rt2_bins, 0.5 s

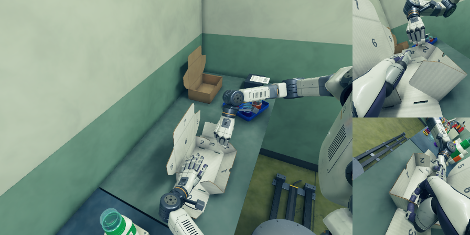R 448 -120 851, 4 0 -100, -7 100 0, 0, tips 18 37 105, 19 51 107, 7 43 71, -9 40 63, -21 39 57. L 486 77 803, -23 -55 -80, -31 82 -48, 29, tips 55 -104 74, 26 -141 100, 4 -154 102, -18 -145 97, -40 -124 85. Base. Camera 283 508 1564, 43 -64 -64, -87 -49 -9

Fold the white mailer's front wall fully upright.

0 157 131 118 126 167 128 254 128 129 128 128 127 128 128 128 125 127 128 125 128 128 126 128 128 128 128 128 128 178 128 128 128 128 128 128 128 128 128 128 128 128 128 128 128 128 128 128
